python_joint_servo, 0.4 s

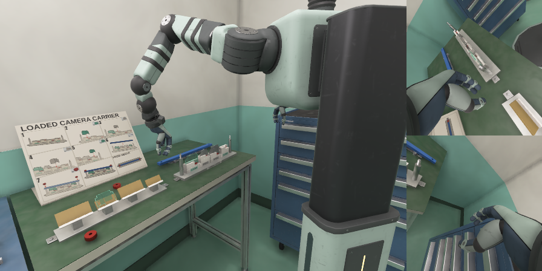R joints 116 29 45 129 52 37 0, 447 -152 182, 0 0 -100, 100 0 0, 46, tips 13 10 105, 20 69 105, 5 68 105, -8 34 56. L joints 119 28 -48 107 -51 -10 -83, 319 446 125, -22 20 -95, -66 69 30, 18, tips 13 -24 105, 19 -55 106, 5 -55 106, -8 -34 56. Torso joints 816. Base. Camera -467 443 391, 95 -20 -25, -22 -98 -4
right.servo_j([2.026, 0.514, 0.787, 2.247, 0.912, 0.649, 0.003])
right.gripper.move(0.046)
right.move_thumb(0.013, 0.010, 0.105)
right.move_index(0.020, 0.069, 0.105)
right.move_middle(0.005, 0.068, 0.105)
right.move_ring(-0.008, 0.034, 0.056)
left.servo_j([2.072, 0.484, -0.835, 1.869, -0.884, -0.172, -1.446])
left.gripper.move(0.018)
left.move_thumb(0.013, -0.024, 0.105)
left.move_index(0.019, -0.055, 0.106)
left.move_middle(0.005, -0.055, 0.106)
left.move_ring(-0.008, -0.034, 0.056)
torso.move(0.816)
base.move(0.000, 0.000, 0.000)

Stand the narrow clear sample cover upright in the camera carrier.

right.servo_j([2.026, 0.513, 0.788, 2.246, 0.912, 0.648, 0.003])
left.servo_j([2.090, 0.648, -0.922, 1.796, -0.760, -0.128, -1.083])
left.move_index(0.019, -0.054, 0.106)
